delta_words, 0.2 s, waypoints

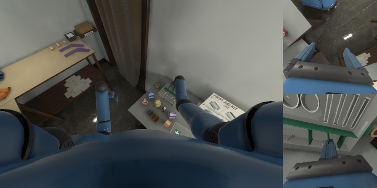R 343 877 532, 7 98 20, -95 0 32, 2. L -259 742 332, -1 100 4, -100 -1 -3, 94. Base. Camera 938, 0 88 47, 100 0 0

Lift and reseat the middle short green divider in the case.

R left 1 down 3 away 1 ccw 1 close 2 L right 0 B500500500
